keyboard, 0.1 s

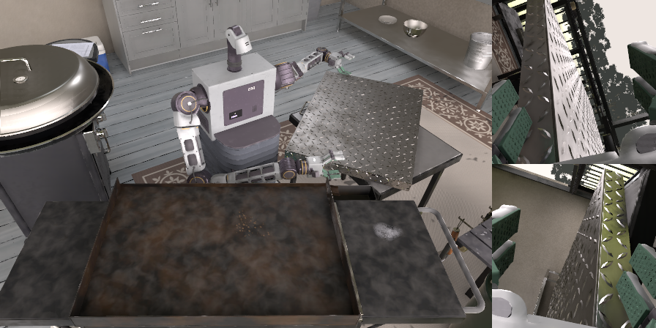R 418 1116 1193, 100 -3 6, 3 100 -1, 101. L 645 1120 2083, 66 -3 -75, -4 -100 0, 101. Camera 1928, 0 68 73, 100 0 0

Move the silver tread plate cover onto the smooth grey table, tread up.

R> a2 r18 z11 L> a1 r18 w1 z11
